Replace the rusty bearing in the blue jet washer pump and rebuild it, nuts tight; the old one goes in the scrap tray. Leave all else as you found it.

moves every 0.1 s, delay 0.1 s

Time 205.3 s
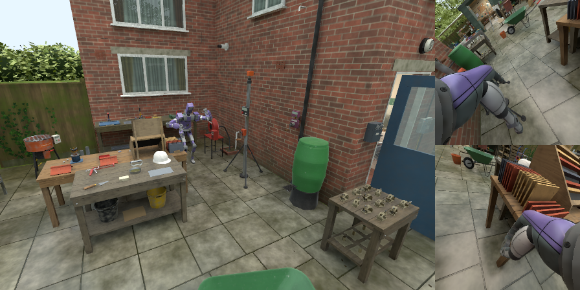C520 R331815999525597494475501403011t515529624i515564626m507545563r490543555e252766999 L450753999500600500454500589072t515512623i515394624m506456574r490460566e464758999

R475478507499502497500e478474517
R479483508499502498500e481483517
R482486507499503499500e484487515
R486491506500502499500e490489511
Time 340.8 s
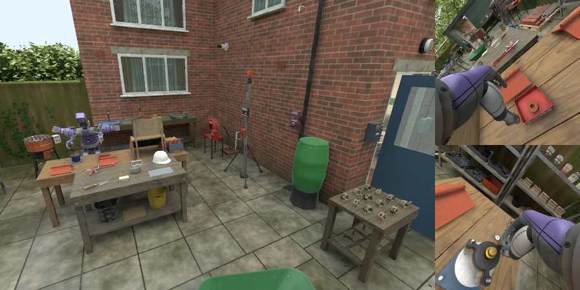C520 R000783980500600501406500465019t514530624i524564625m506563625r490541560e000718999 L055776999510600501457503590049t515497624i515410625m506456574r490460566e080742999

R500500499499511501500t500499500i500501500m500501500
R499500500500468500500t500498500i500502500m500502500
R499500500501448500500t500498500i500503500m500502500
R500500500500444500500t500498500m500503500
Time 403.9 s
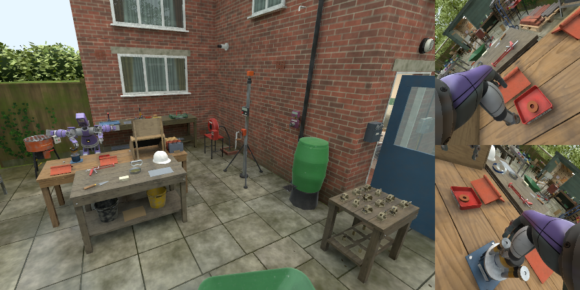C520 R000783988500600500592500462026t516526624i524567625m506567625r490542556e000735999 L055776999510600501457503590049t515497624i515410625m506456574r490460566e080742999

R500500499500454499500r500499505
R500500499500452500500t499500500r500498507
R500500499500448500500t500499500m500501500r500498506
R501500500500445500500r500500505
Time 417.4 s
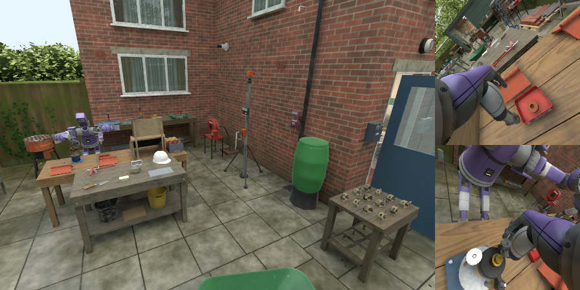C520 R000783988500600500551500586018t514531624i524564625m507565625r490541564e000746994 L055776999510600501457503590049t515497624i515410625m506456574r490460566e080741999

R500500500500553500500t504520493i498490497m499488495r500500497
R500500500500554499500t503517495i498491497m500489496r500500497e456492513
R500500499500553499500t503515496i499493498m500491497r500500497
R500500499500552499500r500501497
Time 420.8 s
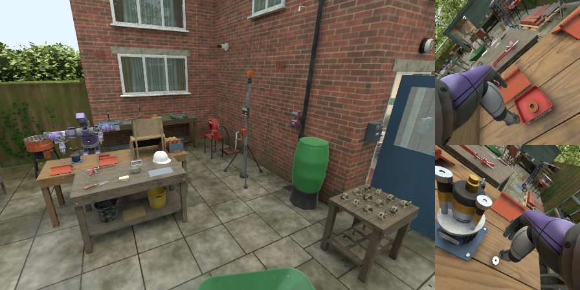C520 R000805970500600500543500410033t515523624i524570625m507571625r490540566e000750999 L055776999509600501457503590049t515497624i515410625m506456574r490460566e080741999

R484539493500501500500
R490529495500501500500
R495519498
R499509500
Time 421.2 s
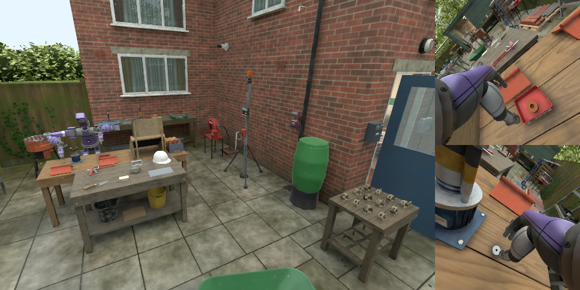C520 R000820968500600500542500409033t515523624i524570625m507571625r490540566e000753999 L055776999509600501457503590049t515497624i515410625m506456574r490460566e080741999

hold
hold
hold
hold
R500500500
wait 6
R501508500
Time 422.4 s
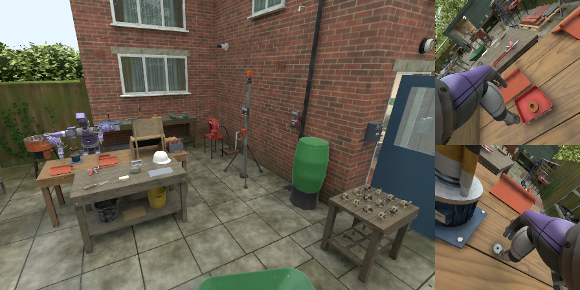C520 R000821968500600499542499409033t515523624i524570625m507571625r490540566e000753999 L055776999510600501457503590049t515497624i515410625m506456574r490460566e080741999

R501515500
R501520501
R500521501
R500519500e504501495
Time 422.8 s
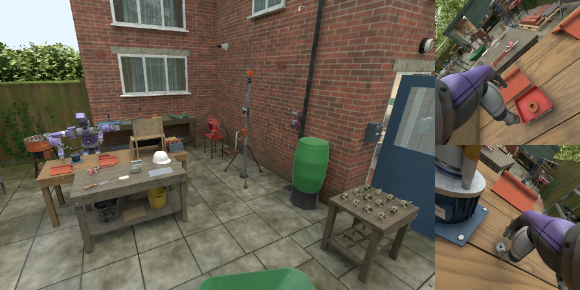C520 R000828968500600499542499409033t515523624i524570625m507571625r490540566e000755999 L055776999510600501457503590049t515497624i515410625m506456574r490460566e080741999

R500514500t500503500i500498500m500498500
R500507499t500508500i500493500m500492500
Rt500512500i500489500m500488500
R500500500500499500500t500502500i500499500m500499500
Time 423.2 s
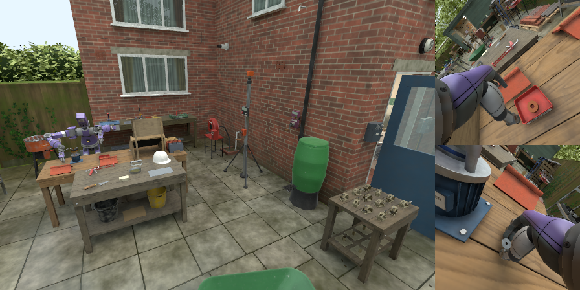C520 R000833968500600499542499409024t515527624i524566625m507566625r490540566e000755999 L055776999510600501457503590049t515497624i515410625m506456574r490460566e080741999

Rt501507498i499499499m499499499r500500499
Rt501513496i499497498m499497497r500500497
Rt501514496i499494498m499494497
R500498500i499492498m500493497r500500497
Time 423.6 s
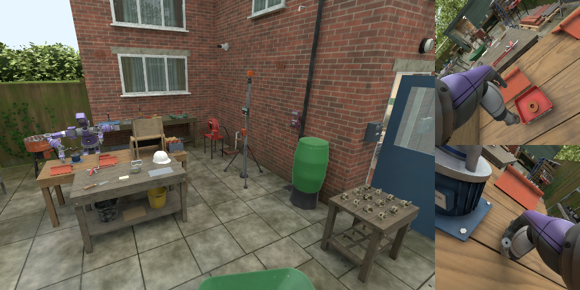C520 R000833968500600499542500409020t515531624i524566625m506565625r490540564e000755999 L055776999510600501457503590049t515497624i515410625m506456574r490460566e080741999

R501490500500499500500m500494498r500500497
R504480499500495500500
R514470497500481500500r500501497
R523463495500468500500
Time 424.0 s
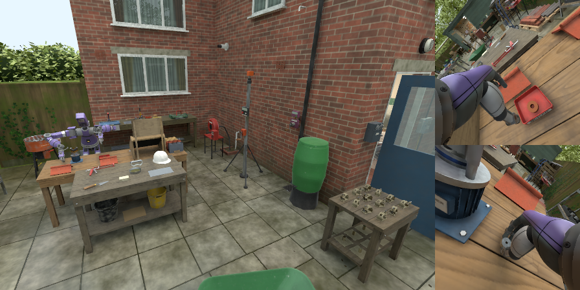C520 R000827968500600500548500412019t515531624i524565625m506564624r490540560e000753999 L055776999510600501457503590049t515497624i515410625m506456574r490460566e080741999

R528461494500462500500r500501497
R529461494500460500500
R530460493500458500500e522485479
R531460493500457500500r500501499e531484477
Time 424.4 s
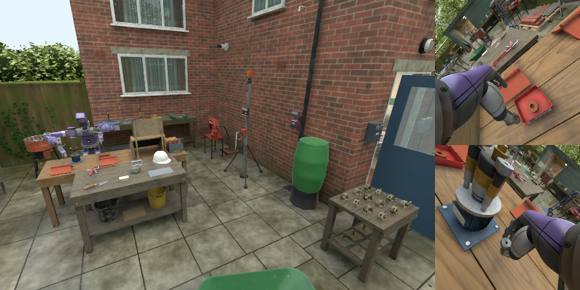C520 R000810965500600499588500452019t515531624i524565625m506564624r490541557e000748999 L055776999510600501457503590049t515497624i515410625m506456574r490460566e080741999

R531460494500457500500
R532458494501455500500
R531460495501456500500r500501499
R532460495500456499500e562489474
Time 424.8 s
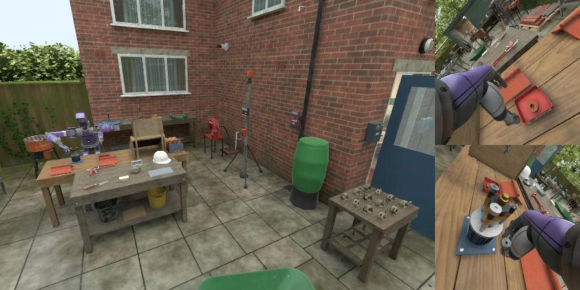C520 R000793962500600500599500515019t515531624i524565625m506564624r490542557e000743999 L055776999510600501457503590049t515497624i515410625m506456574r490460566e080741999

R531462497500457499500e568485480
R530465501500457500500
R526477512500459501500
R520491522500465501500
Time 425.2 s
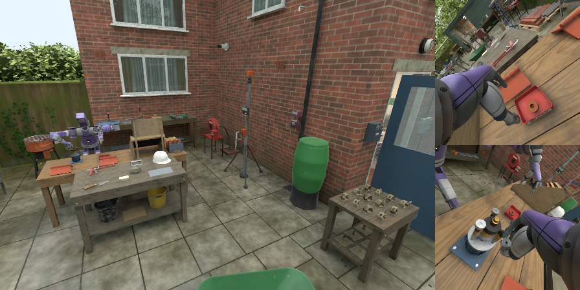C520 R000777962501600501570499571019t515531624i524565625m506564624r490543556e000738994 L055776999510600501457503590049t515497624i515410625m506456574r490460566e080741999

R511503519499477500500
R505509511500489500500
R502508504500496501500
R501504501
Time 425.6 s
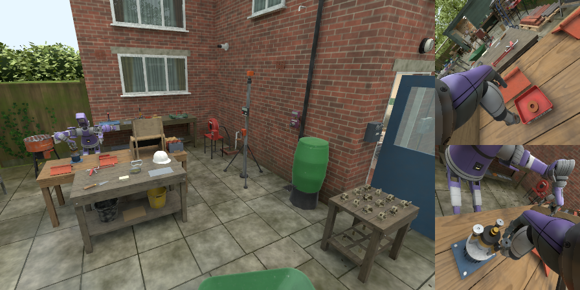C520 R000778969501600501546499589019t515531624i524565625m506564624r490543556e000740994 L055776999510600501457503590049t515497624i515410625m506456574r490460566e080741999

hold
Rt500512497m500495499
hold
hold
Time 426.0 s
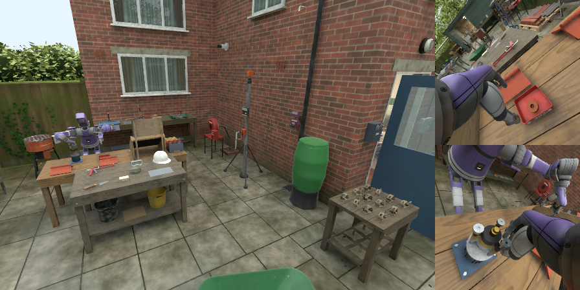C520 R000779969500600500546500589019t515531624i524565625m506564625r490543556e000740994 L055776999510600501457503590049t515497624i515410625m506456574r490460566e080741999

hold
R499501500
R499503499
R500506499
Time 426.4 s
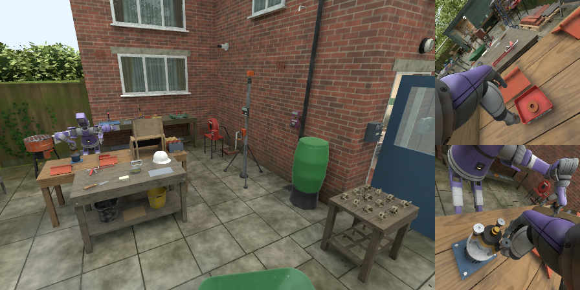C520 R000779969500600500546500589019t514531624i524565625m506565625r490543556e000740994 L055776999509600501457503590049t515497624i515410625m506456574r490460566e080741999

R500507500e499500500
R500505500
hold
hold
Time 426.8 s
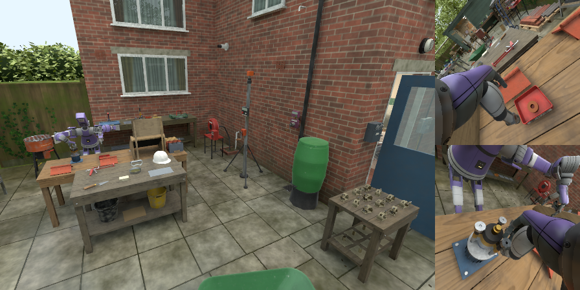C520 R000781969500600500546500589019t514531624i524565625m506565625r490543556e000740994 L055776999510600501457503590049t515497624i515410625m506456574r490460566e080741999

hold
R500502500t501513495m500494497
R500504500500504500500t501514495i499492498m500493497
R500504500500521500500t501515495
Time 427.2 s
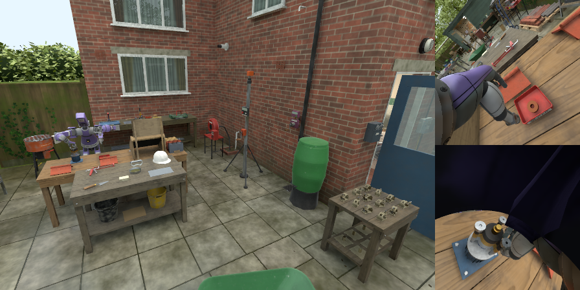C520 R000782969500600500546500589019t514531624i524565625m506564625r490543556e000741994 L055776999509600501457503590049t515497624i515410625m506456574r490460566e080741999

R499501500500540500500t501514496e454497504
R499500500500549499500
R499500500500552499500
R499500500500552499500e454486515
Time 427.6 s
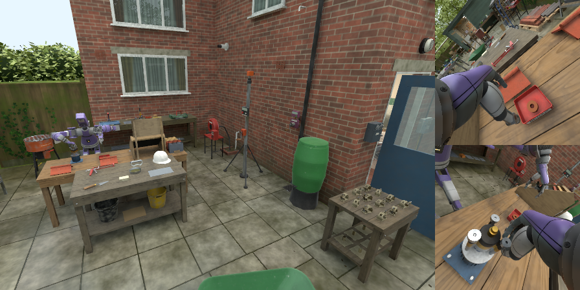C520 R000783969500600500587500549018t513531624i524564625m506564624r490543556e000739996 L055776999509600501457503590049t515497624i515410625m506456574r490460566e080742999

R499500500500552500500
R500500500500549500500
R500500500500544499500t503514496i498491497
R500500500500542499500
